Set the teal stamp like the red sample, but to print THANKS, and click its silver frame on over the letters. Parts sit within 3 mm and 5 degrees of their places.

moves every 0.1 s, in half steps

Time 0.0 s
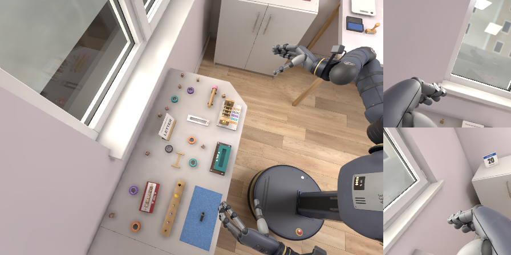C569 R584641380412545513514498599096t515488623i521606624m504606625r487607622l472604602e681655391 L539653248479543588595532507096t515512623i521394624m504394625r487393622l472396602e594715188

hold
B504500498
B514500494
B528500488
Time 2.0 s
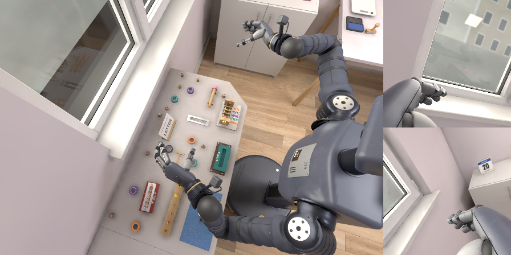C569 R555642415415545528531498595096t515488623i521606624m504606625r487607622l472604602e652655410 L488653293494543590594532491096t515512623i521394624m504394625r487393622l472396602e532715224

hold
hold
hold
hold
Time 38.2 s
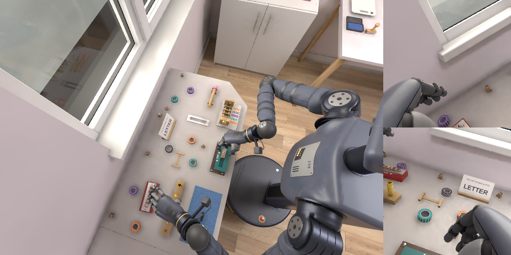C569 R539711304479591464407492535021t515522624i515572625m506543574r490540566l479539559e598696386 L475697256478591536583537458096t515512623i521394624m504394625r487393622l472396602e551706179

hold
hold
hold
hold
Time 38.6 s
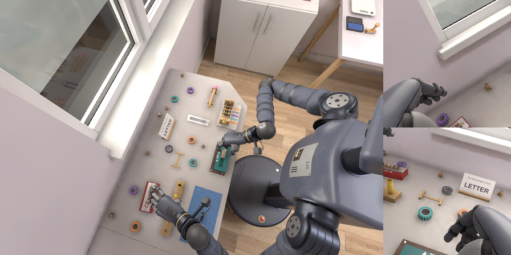C569 R539712304479591463407492535021t515522624i515572625m506543574r490540566l479539559e598697386 L475698256478591536583537458096t515512623i521394624m504394625r487393622l472396602e551708179

R496502511500504500500i500499500
R491502524500510500500t500501500i501498500
R482500545498518501500t500506499i501494499m500501498r500500499l500501499
R476500560497524499500t499500500i500499500m500501500r500500501l500501500
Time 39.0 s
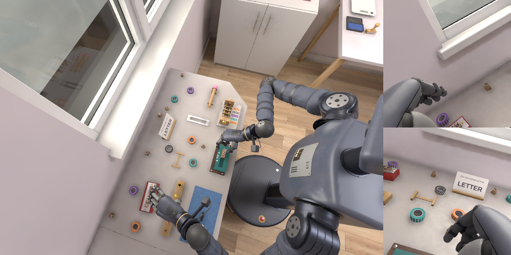C569 R537712309476590465409492542018t516523624i516570625m506543574r490540565l479539559e600697387 L475698256478591536583537458096t515512623i521394624m504394625r487393622l472396602e551708179

R469502579497530499500t500503500i500496500m500500499r499500500
R463502592498534501500t499500501i499499501m500500501r500500501l500500501e531486526
R459500598496536502500t500502500i500498500e529482527
R460500600496536502500t500507499i500493499m500500499r500500498l501500498e525484522
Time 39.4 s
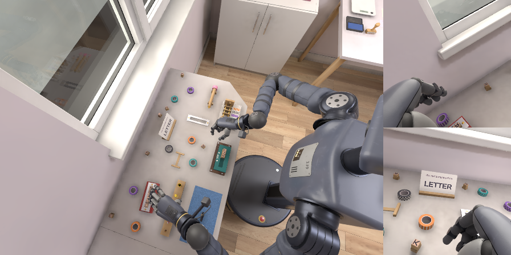C569 R529712328468590469422494562016t515525624i515568626m506543574r490540566l478539560e607694393 L475698256478591536583537458096t515512623i521394624m504394625r487393622l472396602e551708179

R460502600498534501500t500501500i500499500m500500501r499500500l501500500e523488518
R459504598498534501500r500500501e517488514
R459504598496532502500r500500501
R459502598496532502500
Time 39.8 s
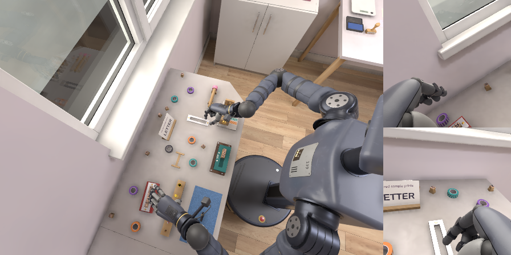C569 R520713350461589476440495580013t515527624i515567626m506543574r490540566l479539560e611691396 L475698256478591536583537458096t515512623i521394624m504394625r487393622l472396602e551708179

R459502598498532501500
R459502598499532503500
R459504598499532503500e493490503
R459504598499532503500e487490501
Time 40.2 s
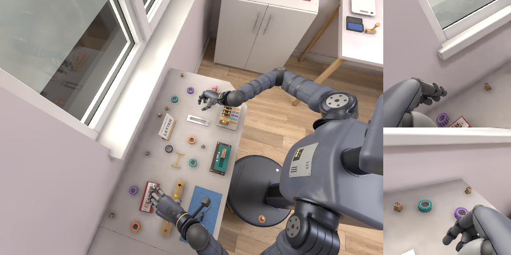C569 R511713371455588484460496592014t515526624i515567626m506543574r490540566l479539560e611690397 L475698256478591536583537458096t515512623i521394624m504394625r487393622l472396602e551708179

R459504598499532503500e481492497
R459504596499532503500e475494493
R458506594499532503500e470494491
R459506596499532503500
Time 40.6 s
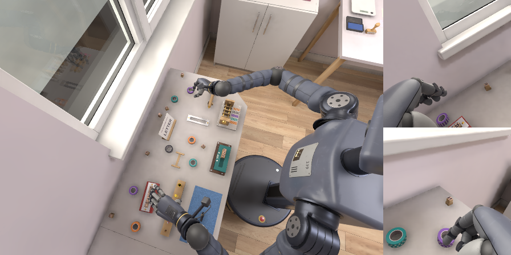C569 R502714393451587494483497598014t515526624i515567626m506543574r490540566l479539560e606688396 L475698256478591536583537458096t515512623i521394624m504394625r487393622l472396602e551708179

R459506596499534503500
R459508596499534503500
R459510596499534503500
R459512596500536504500
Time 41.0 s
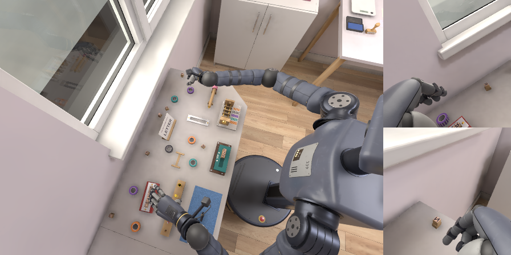C569 R494716414450586505508499600014t515526624i515567626m506543574r490540566l479539560e596686392 L475698256478591536583537458096t515512623i521394624m504394625r487393622l472396602e551708179

R459516592500536504500e430472465
R462520584500536504500
R469524565502528504500
R480530544501520502500
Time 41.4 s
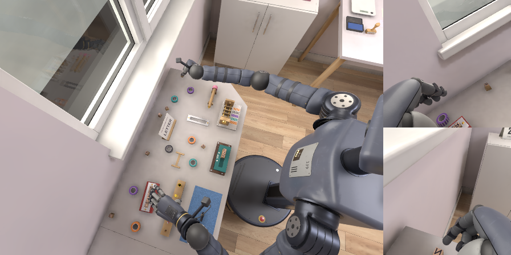C569 R486721433450585516531500595014t515526624i515567626m506543574r490540566l479539560e581680383 L475698256478591536583537458096t515512623i521394624m504394625r487393622l472396602e551708179

R490526522
R496520506
hold
hold
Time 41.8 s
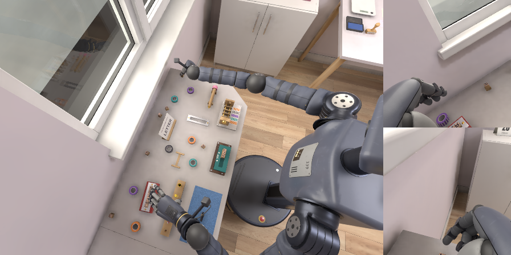C569 R485725436451585519536500593014t515526624i515567626m506543574r490540566l479539560e577679379 L475698256478591536583537458096t515512623i521394624m504394625r487393622l472396602e551708179

hold
hold
R500508500
R500516500
R500520500
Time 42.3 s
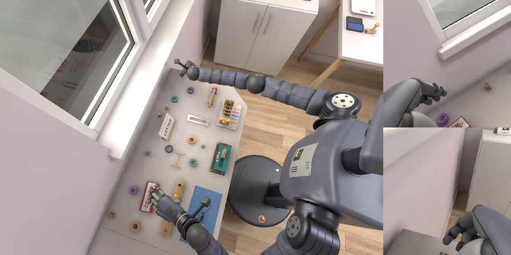C569 R485726436451585519536500593014t515526624i515567626m506543574r490540566l479539560e576679378 L475698256478591536583537458096t515512623i521394624m504394625r487393622l472396602e551708179

R500520500
R500516500
R500510500
R500504500
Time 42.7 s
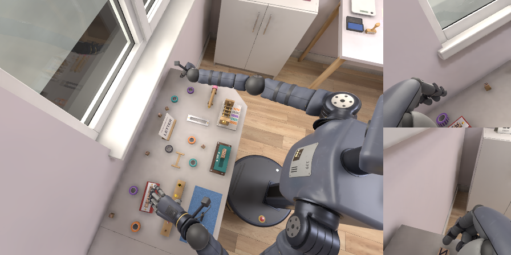C569 R485730436451585519535500593014t515526624i515567626m506543574r490540566l479539560e575680377 L475698256478591536583537458096t515512623i521394624m504394625r487393622l472396602e551708179

hold
hold
Rt500505500i500495500
R500502500
Rt500505500i500494500
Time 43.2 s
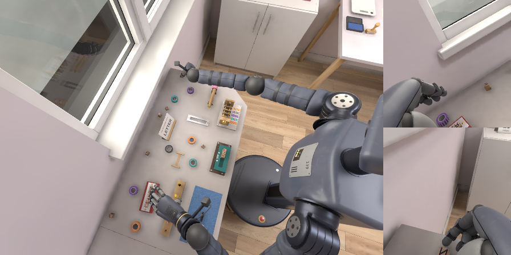C569 R485730436451585519535500594009t515530624i515564626m506543574r490540566l479539560e575680377 L475698256478591536583537458096t515512623i521394624m504394625r487393622l472396602e551708179

Rt500504500i500494500
Rt500504500i500494500
Rt500504500i501493500
Ri501495498
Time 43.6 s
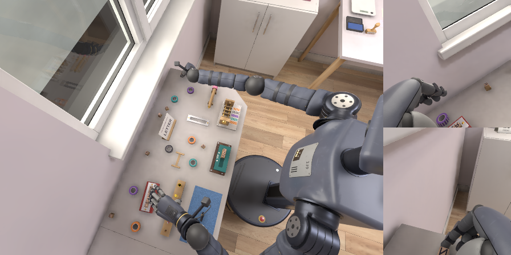C569 R485730436451585519535500594004t515532625i515559627m506543574r490540566l479539560e575680377 L475698256478591536583537458096t515512623i521394624m504394625r487393622l472396602e551708179

R500502500t501507497i502492496m500500498r500500498l500500498
Rt501512496i502489495m500500497r500500497
Rr500500497l501500497
Rm500500497r500500497
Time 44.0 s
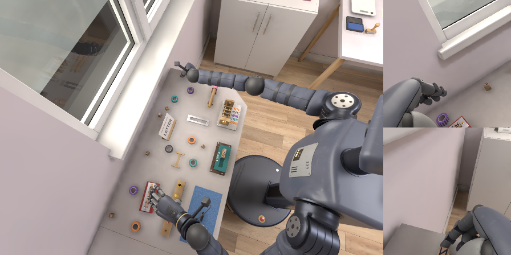C569 R485731436451585519535500593003t515533624i516558625m506544572r490540563l479539557e575680376 L475698256478591536583537458096t515512623i521394624m504394625r487393622l472396602e551708179

Rm500500497r500500497l501500498
R502498499m500500497r500500497l500500498
R502490499
R503478497500498500500m500500497r500500497l500500498
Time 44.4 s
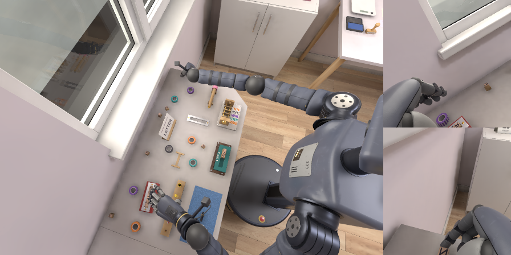C569 R485729436451585519535500594003t515533624i516558625m506544569r490540560l479540555e576680377 L475698256478591536583537458096t515512623i521394624m504394625r487393622l472396602e551708179

R506462484500492500500
R514452468498486501500t502512497m500500497r500501497l500501498
R524454444498478501500e567520554
R531462426498470501500m500500497l500501498
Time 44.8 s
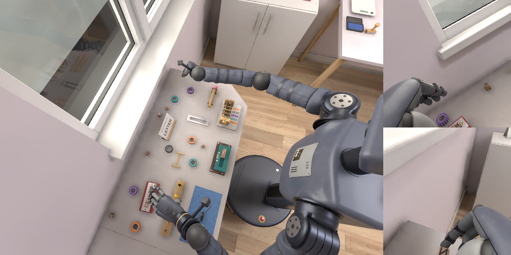C569 R488720426448585512523500597003t515533624i516558625m506544565r490541557l478541552e586683386 L475698256478591536583537458096t515512623i521394624m504394625r487393622l472396602e551708179

R538472412497464499500
R540476405497464499500m500501498r500501499l500501499
R541482402497464499500
R540484400497464499500e552508524
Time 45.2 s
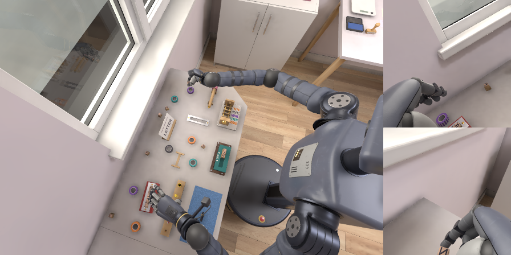C569 R497715406447585498498501600003t515533624i516558625m506545563r490541556l478541551e600688393 L475698256478591536583537458096t515512623i521394624m504394625r487393622l472396602e551708179

R540486400497466499500r499502499e545504520
R538490401497466499500e537504515
R539494398497466499500
R539492398497466499500
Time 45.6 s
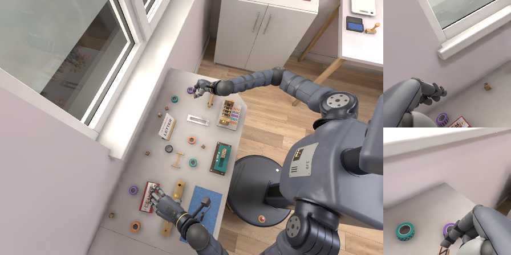C569 R505713384450585484473502596003t515533624i516558625m506545563r490543556l478542551e608689396 L475698256478591536583537458096t515512623i521394624m504394625r487393622l472396602e551708179

R540494400497468499500
R538494401497468499500
R537496399497468497500e509504501
R538496401499468498500e504502500
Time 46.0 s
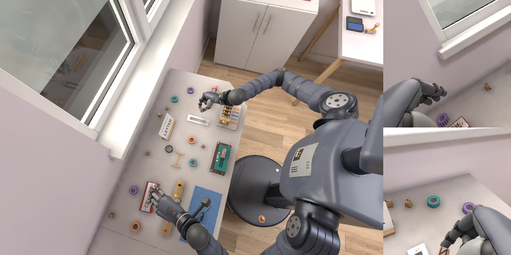C569 R513712362456585472452504588003t515533624i516558625m506545563r490543556l478542551e612691397 L475698256478591536583537458096t515512623i521394624m504394625r487393622l472396602e551708179

R538498401499468498500e501506497
R538500401497468499500e495508493
R538500401497466499500
R538500401499466498500
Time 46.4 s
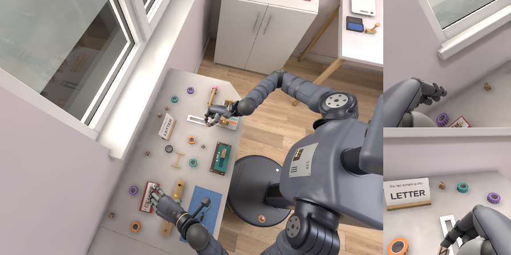C569 R522712340465586462432505573003t515533624i516558625m506545563r490543556l478542551e611693395 L475698256478591536583537458096t515512623i521394624m504394625r487393622l472396602e551708179

R537502399498466496500
R537504399498466496500
R537508399499466498500
R538510401499464498500e474514476
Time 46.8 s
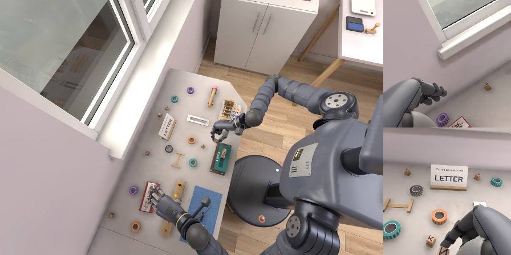C569 R530713318477586454416506554003t515533624i516558625m506545563r490543556l478542551e606697391 L475698256478591536583537458096t515512623i521394624m504394625r487393622l472396602e551708179

R535516404499464498500e475512478
R531522410499464498500
R525532431499472498500
R518540455499482498500
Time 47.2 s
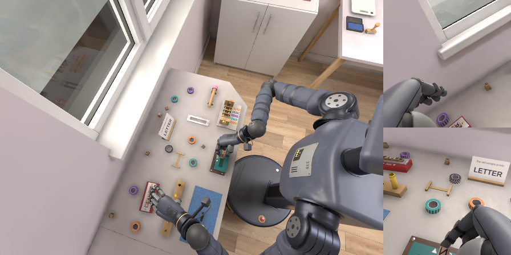C569 R537719301489586450406508534003t515533624i516558625m506545563r490543556l478542551e602700385 L475698256478591536583537458096t515512623i521394624m504394625r487393622l472396602e551708179

R510536478498490501500
R504526494
R500514500500500500500
hold
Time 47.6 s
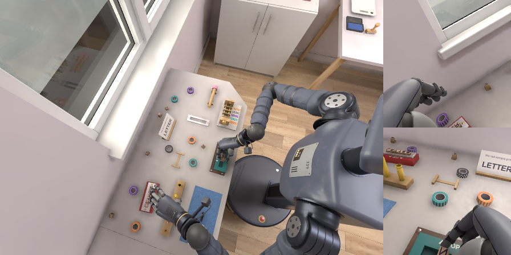C569 R538724299491586450405508531003t515533624i516558625m506545563r490543556l478542551e604703384 L475698256478591536583537458096t515512623i521394624m504394625r487393622l472396602e551708179

hold
hold
R502500506498500505500
R505502507496500511500
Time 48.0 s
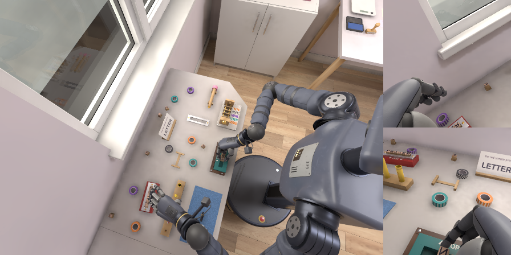C569 R538724300488585449405506531003t515533624i516558625m506545563r490543556l478542551e605703384 L475698256478591536583537458096t515512623i521394624m504394625r487393622l472396602e551708179

R504506505495500509500
R503508503
R501510502t502512496i501490497
R501512502
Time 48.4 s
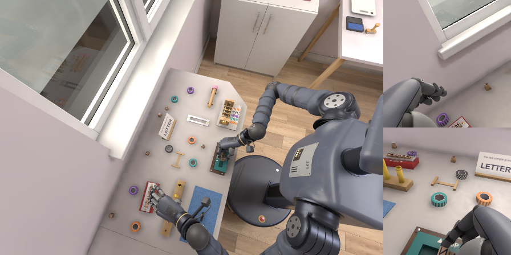C569 R538725300486584448405504531003t515534624i516559626m506545563r490543556l478542551e609704385 L475698256478591536583537458096t515512623i521394624m504394625r487393622l472396602e551708179

R501512502
R501508502
R501504502
hold
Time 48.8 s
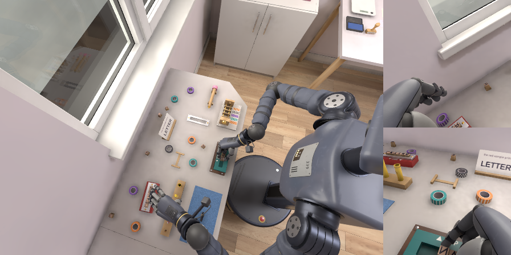C569 R538727300486584448405504531003t516535624i516559626m507545563r490543556l478542551e610705385 L475698256478591536583537458096t515512623i521394624m504394625r487393622l472396602e551708179

hold
hold
R500500500t501507498i501492498
R500502500t500502499i500498499
Rt500499500i500501500
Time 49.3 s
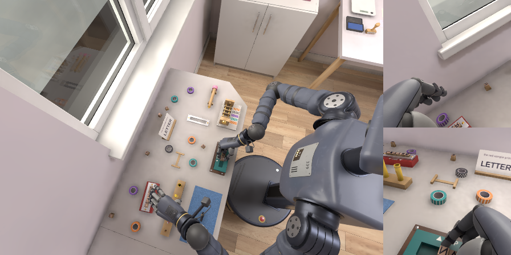C569 R538727300486584448405504531004t516534624i516560626m506545563r490543556l478542551e610705385 L475698256478591536583537458096t515512623i521394624m504394625r487393622l472396602e551708179

R500500500t500498500i500502500
R500498500t500497500i499504500
R500494500t500496500i499506500m500500501
R500482500t500490500i499512499m500501504r500499502l500500503
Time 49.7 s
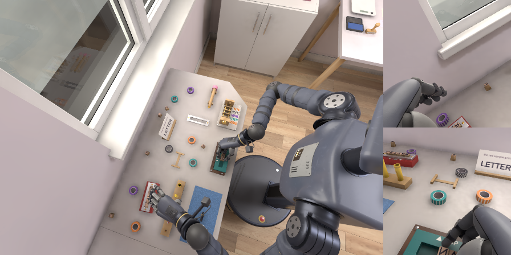C569 R538727300486584448405504531009t515530624i515563626m507545563r490543556l478542551e610705385 L475698256478591536583537458096t515512623i521394624m504394625r487393622l472396602e551708179

R497470503502502499500t500492500i500509500m500500505r500498506l500499504e477486503
R487460510509508501500i500505500m500497506r500498505l501497504e460482498
R473456518517516499500t500498500m500499506r501498504l501498505
R459462526523522499500m500500505r500498503l500500503
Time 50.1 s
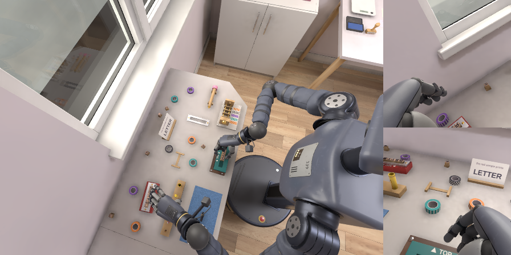C569 R535719303483587454407502537020t515523624i515572626m507543570r490540561l478539556e602701385 L475698256478591536583537458096t515512623i521394624m504394625r487393622l472396602e551708179

R451474532525526498500m500500502r500499503l500500503
R446486536526528495500m500500502
R444496537528528494500r500500502
R445508534528528494500l501500501e446476471
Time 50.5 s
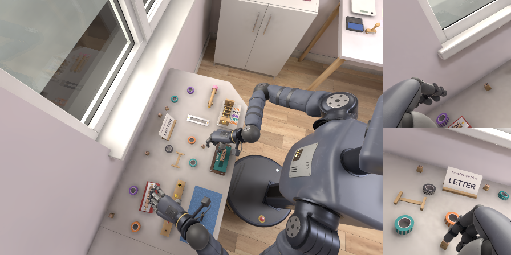C569 R524716311479595475416496554021t515522624i515572626m507543573r490539564l478539559e589698378 L475698256478591536583537458096t515512623i521394624m504394625r487393622l472396602e551708179

R450518530525526493500r500501501
R463530525519520494500r500501501
R477540517514514496500
R491536508
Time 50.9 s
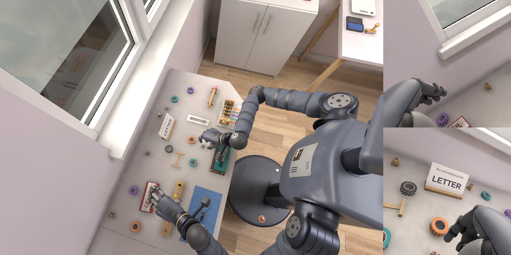C569 R516722317481598493425490565021t515522624i515572626m507544574r490540566l479539560e583696373 L475698256478591536583537458096t515512623i521394624m504394625r487393622l472396602e551708179

R496524502
hold
hold
hold
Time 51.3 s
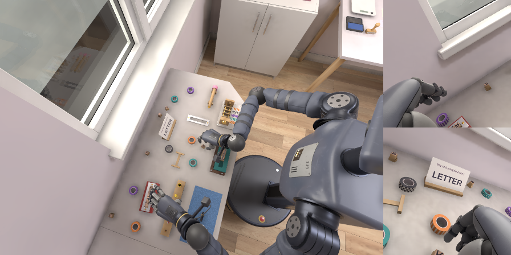C569 R515725317481598494425490566021t515522624i515572626m507544574r490540566l479539560e583697372 L475698256478591536583537458096t515512623i521394624m504394625r487393622l472396602e551708179

R499514503500502500500t500504500i500494500
R497526503
R499526503500502500500t500504500i500494500
R498516501t500504500i501494500
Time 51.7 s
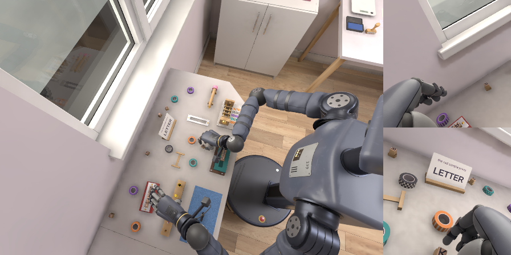C569 R515729318481598494426490567014t515526624i515566626m507544574r490540566l479539560e584699372 L475698256478591536583537458096t515512623i521394624m504394625r487393622l472396602e551708179

R498508501i501494500
R500504500t500504500i501494500
Rt500504500i500494500
Rt500504500i500494500
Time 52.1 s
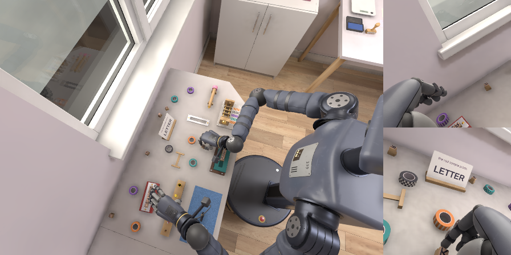C569 R515730318481598494426490567007t515530624i516559626m507544574r490540566l479539560e585699372 L475698256478591536583537458096t515512623i521394624m504394625r487393622l472396602e551708179

Rt499504500i500494500
Rt500502500i501496499
Rt500506498i501493497m500500499r500500499l500500499
Rt501511496i502489495m500500497r500500497l500500497
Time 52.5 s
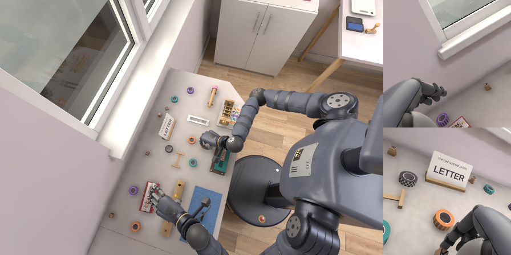C569 R515730318481598494426490567005t515530625i516557626m507544574r490540566l479539560e585699372 L475698256478591536583537458096t515512623i521394624m504394625r487393622l472396602e551708179

Rt502512496l501500497
Rt502513496i502489496m500500497r500500497
R500498500t501512497m500500497r500500497l501501498
R500488500m500500497l500500498
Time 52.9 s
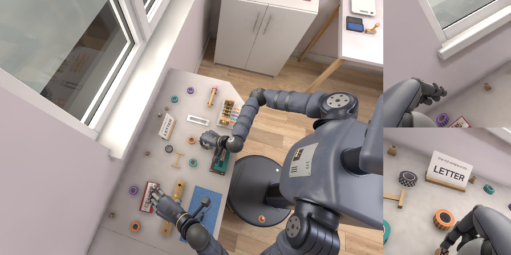C569 R515730318481598494426490567004t515532624i516556625m507544570r490540562l479540556e585699372 L475698256478591536583537458096t515512623i521394624m504394625r487393622l472396602e551708179

R502478499500496500500m500500497r500500497l500500498e492486506
R503470497500484500500m500500497r500500497l500500498e497478519
R507468495500468500500e508474534
R510472493499452498500t502512497m500500497r500501498l500501498
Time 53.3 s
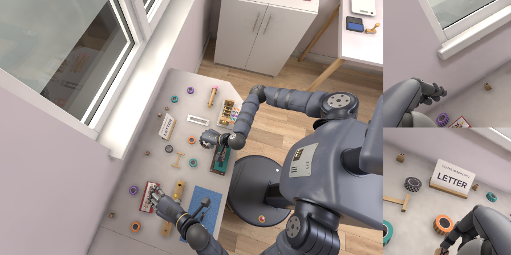C569 R515725317482598492419490557004t515532624i516557625m507544566r490540559l479540554e585695376 L475698256478591536583537458096t515512623i521394624m504394625r487393622l472396602e551708179

R511476491499440498500
R513480490499434498500
R512484488500432500500m500501498r500501499l500501498e532464554
R513488486500430500500e527460547
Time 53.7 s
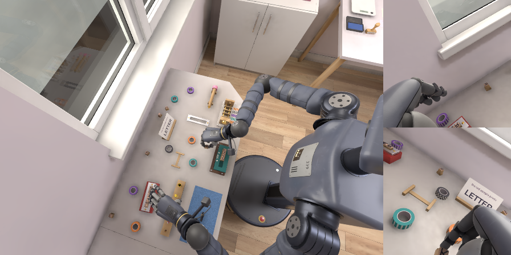C569 R518720315488598485402491515004t515532624i516557625m507544564r490541557l478541552e591688387 L475698256478591536583537458096t515512623i521394624m504394625r487393622l472396602e551708179

R513488486499430498500e522458541
R515490485499432498500r499501499e514460533
R515492485499432498500
R515492485499430498500
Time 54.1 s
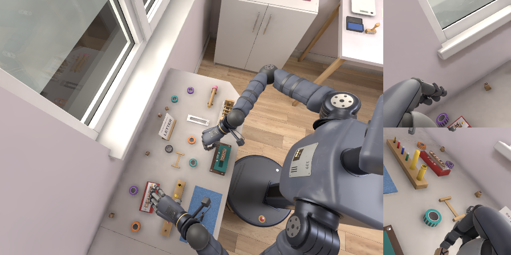C569 R522718311498598482407492465004t515532624i516557625m507545563r490542556l478542551e593680393 L475698256478591536583537458096t515512623i521394624m504394625r487393622l472396602e551708179

R513492484499430498500
R514494483499432498500
R514494483500432500500
R514494483500430500500
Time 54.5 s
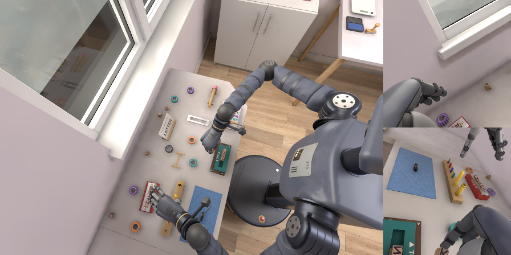C569 R525717308508598484436493424004t515532624i516557625m507545563r490542556l478542551e590675393 L475698256478591536583537458096t515512623i521394624m504394625r487393622l472396602e551708179

R515496480500430500500
R517498479500430500500
R517498479500430500500
R516498482502430499500
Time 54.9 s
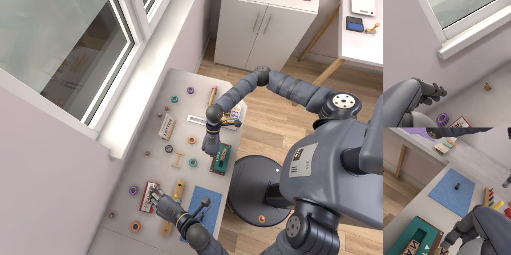C569 R529716304515598490482493402004t515532624i516557625m507545563r490542556l478542551e581676385 L475698256478591536583537458096t515512623i521394624m504394625r487393622l472396602e551708179

R516498482502430499500
R516498482501432502500
R516500482501432502500e451486443
R516502482503430501500
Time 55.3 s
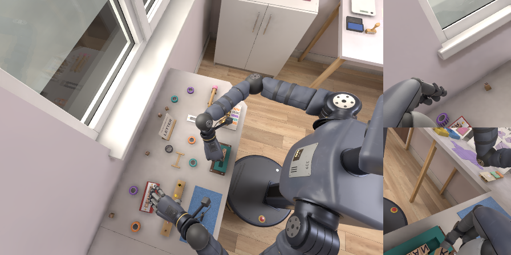C569 R532716300518598499532493406004t515532624i516557625m507545563r490542556l478542551e571675374 L475698256478591536583537458096t515512623i521394624m504394625r487393622l472396602e551708179

R516504482503430501500
R516506482500432500500
R515506485500434500500e465484439
R513508486501438502500e468470446
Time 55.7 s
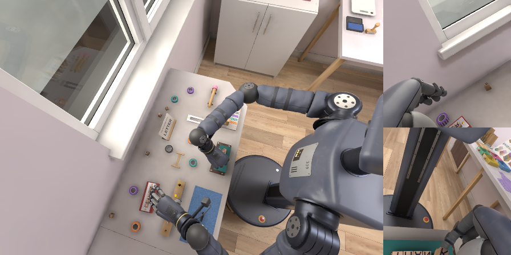C569 R536717297516598508574494433004t515532624i516557625m507545563r490542556l478542551e563673361 L475698256478591536583537458096t515512623i521394624m504394625r487393622l472396602e551708179

R512512488501444502500e471460454
R511518491501454502500e476466460
R506522493500466500500e487486469
R503522497500482500500
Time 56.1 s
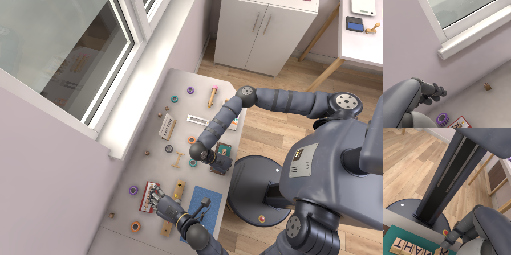C569 R537720295511599513593495463004t515532624i516557625m507545563r490542556l478542551e558666352 L475698256478591536583537458096t515512623i521394624m504394625r487393622l472396602e551708179

R502520499
R503512501
hold
hold
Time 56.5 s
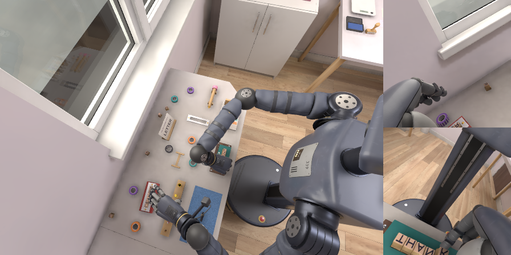C569 R538723295510599514594495465004t515532624i516557625m507545563r490542556l478542551e558668351 L475698256478591536583537458096t515512623i521394624m504394625r487393622l472396602e551708179

hold
R498502501
R496502502501498502500
hold
hold
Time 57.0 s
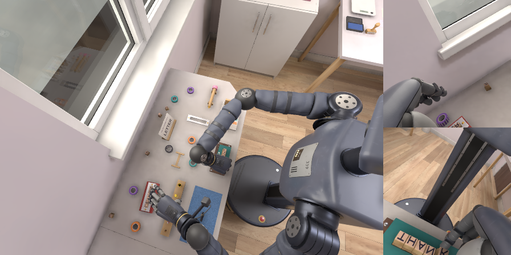C569 R537723295510599514594496466004t515532624i516557625m507545563r490542556l478542551e558668351 L475698256478591536583537458096t515512623i521394624m504394625r487393622l472396602e551708179

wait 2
R502502499
R502506499
R500508500
R501510502
